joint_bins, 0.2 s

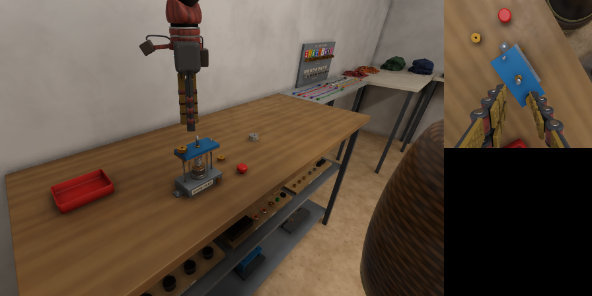R joints -33 23 32 83 0 40 139, 541 327 204, 1 0 -100, -96 28 -1, 34. Torso joints 380. Camera 52 501 409, 77 -42 -49, -47 -88 1

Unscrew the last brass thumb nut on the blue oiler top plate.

120 134 130 125 127 122 194 65 128
